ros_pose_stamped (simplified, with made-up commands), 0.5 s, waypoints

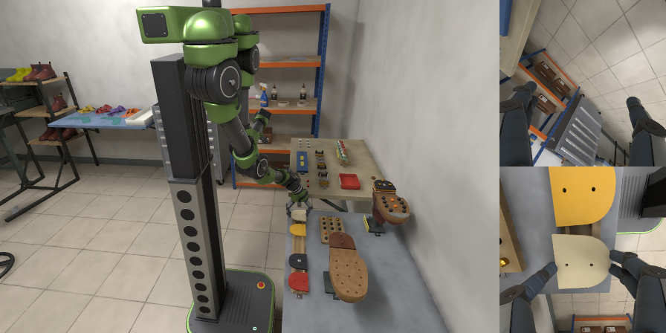R 352 184 799, 0 0 -100, -100 -7 0, 73, tips 0 -45 145, 12 45 146, -12 44 146. L 83 565 1004, -2 48 -88, -70 -63 -33, 126, tips 0 75 145, 12 -74 147, -12 -74 147. Base. Camera 306 -954 1703, -16 86 -48, 99 16 -3
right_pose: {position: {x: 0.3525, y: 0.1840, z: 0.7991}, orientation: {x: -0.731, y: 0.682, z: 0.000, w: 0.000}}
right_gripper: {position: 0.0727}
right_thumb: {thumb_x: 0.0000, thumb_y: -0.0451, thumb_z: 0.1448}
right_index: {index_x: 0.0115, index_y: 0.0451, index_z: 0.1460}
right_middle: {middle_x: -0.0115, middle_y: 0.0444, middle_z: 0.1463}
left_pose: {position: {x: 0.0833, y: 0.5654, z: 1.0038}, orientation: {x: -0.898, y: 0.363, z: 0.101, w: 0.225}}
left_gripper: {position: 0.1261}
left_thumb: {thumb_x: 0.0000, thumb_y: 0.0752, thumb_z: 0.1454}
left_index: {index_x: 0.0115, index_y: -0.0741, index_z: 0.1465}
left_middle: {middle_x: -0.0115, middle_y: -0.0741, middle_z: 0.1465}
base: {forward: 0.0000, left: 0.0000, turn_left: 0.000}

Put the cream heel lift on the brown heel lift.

right_pose: {position: {x: 0.4017, y: 0.0540, z: 0.9259}, orientation: {x: -0.504, y: 0.864, z: 0.000, w: -0.001}}
right_gripper: {position: 0.0582}
right_thumb: {thumb_x: 0.0000, thumb_y: -0.0099, thumb_z: 0.1371}
right_index: {index_x: 0.0115, index_y: 0.0151, index_z: 0.1410}
right_middle: {middle_x: -0.0115, middle_y: 0.0163, middle_z: 0.1423}
left_pose: {position: {x: 0.0831, y: 0.5648, z: 1.0041}, orientation: {x: -0.898, y: 0.363, z: 0.101, w: 0.226}}
